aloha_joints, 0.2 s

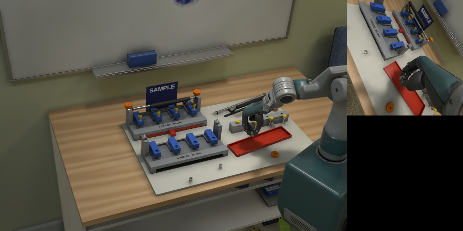R joints 107 78 -111 128 68 -62 46, 447 -241 103, -12 -3 -99, 98 17 -13, 3, tips 15 37 124, 24 58 125, 6 53 125, -10 41 61, -21 40 56. Torso joints 576. Camera -320 953 1197, 56 -57 -60, -69 -72 4
[1.864, 1.356, -1.945, 2.233, 1.191, -1.084, 0.798, 0.03, 0.015, 0.037, 0.124, 0.024, 0.058, 0.125, 0.006, 0.053, 0.125, -0.010, 0.041, 0.061, -0.021, 0.040, 0.056, 0.576]

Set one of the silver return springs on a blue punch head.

[1.892, 1.119, -1.926, 2.131, 1.221, -1.226, 1.127, 0.00, 0.016, 0.042, 0.123, 0.023, 0.055, 0.124, 0.006, 0.052, 0.124, -0.010, 0.041, 0.061, -0.021, 0.039, 0.056, 0.577]
